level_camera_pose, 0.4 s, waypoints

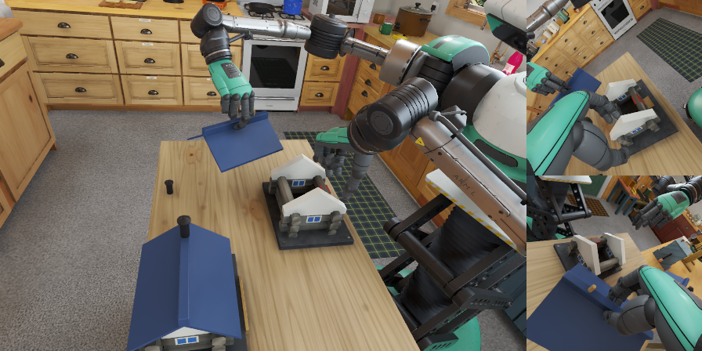R -27 358 678, 0 100 0, 66 0 -75, 8, tips 16 35 125, 23 59 125, 6 58 126, -10 41 57, -22 41 51. L 173 342 455, 1 100 1, 21 1 -98, 46, tips 15 -16 125, 24 -77 126, 7 -78 126, -10 -41 65, -21 -39 59. Base. Camera 1280, 6 60 80, 100 -10 0
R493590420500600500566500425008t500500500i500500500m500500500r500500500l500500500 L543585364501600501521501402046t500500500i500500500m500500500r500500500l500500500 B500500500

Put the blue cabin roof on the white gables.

R507578411501600501586500449000t503524490i499489496m499487493 L550579345501600500524500403046t500501500r500500501l500500501
